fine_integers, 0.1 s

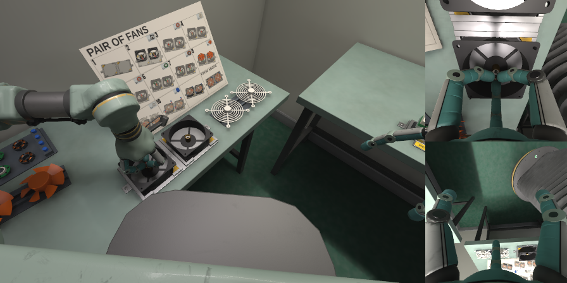R 297 -356 195, 0 0 -100, -24 97 0, 142, tips 0 -82 147, 71 41 147, -71 41 147. L 353 214 42, 0 0 -100, -16 -99 0, 7, tips 0 11 132, 11 -6 132, -10 -6 132. Base. Camera 97 5 542, 57 5 -82, 8 -100 0
29724,-35601,19502,-3736,31168,-5,14210,0,-8183,14668,7069,4080,14674,-7070,4080,14674,35320,21415,4183,31314,-2489,-38,691,0,1062,13237,1054,-570,13234,-1024,-577,13225,0,0,0

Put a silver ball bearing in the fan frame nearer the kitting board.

29718,-35607,19503,-3735,31170,-16,14210,0,-8180,14669,7068,4079,14675,-7068,4079,14675,35319,21413,3187,31303,-2486,-15,0,0,457,12823,146,18,12534,-137,-173,12626,7,-4,-1
